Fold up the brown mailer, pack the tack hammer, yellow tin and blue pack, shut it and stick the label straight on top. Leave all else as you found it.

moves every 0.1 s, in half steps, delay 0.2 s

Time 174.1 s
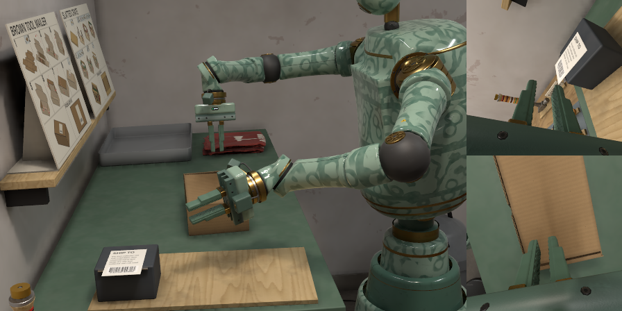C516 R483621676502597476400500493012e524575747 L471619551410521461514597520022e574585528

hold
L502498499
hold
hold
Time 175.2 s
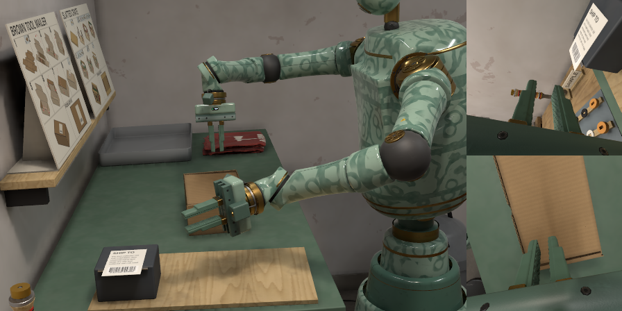C516 R483621676502597476400500493012e523575747 L469620542411514456512599506022e573586529

L444566474
L450552477
L456538478
L460524480
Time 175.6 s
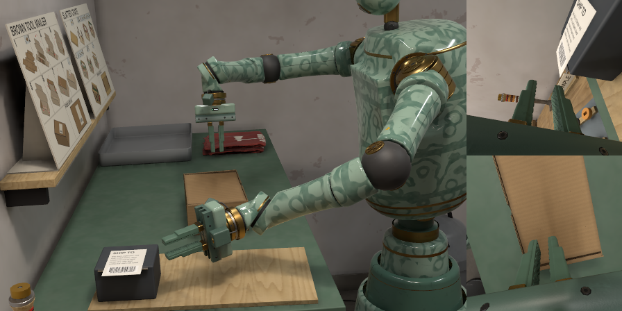C516 R483621676502597476400500493012e524575747 L457634536411514456512599506022e564593537

L462516481e468504527
L463510483e468500527
L466506483
L481504488
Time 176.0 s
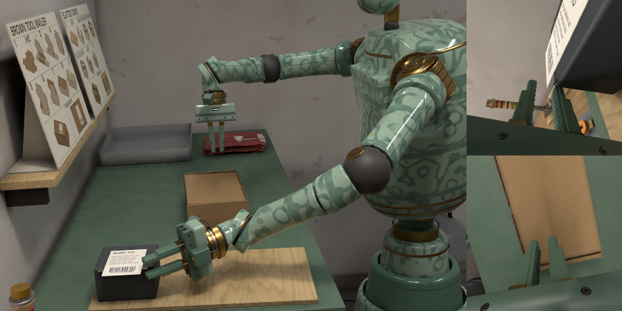C516 R483621676502597476400500493012e524575747 L448639532411514456512599506022e557595543

hold
hold
L501498502500500500478
hold
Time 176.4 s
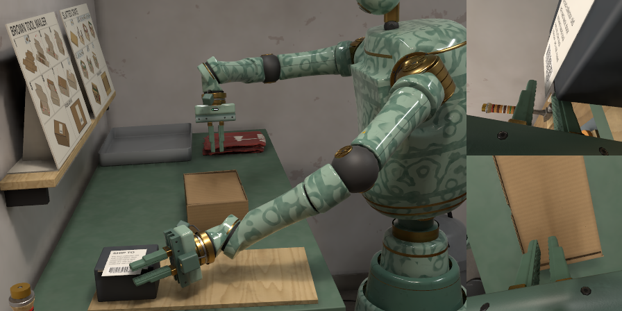C516 R483621676502597476400500493012e524575747 L444640530411514456512599506022e555596545

hold
hold
hold
hold
